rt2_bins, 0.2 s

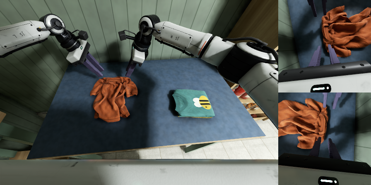R 574 58 70, 6 37 -93, 100 0 6, 28. L 575 210 70, 6 -38 -92, -100 0 -6, 28. Base. Head 0 54. Camera 143 0 481, 58 0 -81, 0 -100 0

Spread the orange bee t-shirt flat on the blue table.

0 129 123 135 128 124 128 198 129 133 135 128 124 128 200 128 128 128 128 128
